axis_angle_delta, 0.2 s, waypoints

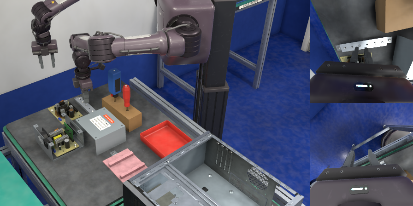R 630 -206 117, -1 -1 -100, -100 -7 1, 41. L 462 -5 54, 0 1 -100, -27 96 1, 17. Base. Camera 389 1519 1183, -12 -78 -61, -99 14 2

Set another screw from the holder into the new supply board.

right position: 0.0 0.0 0.0
left position: -0.2 -0.9 -1.2; rotation: -0.74 -0.08 -0.67 0.7
base: 0.0 0.0 0.0
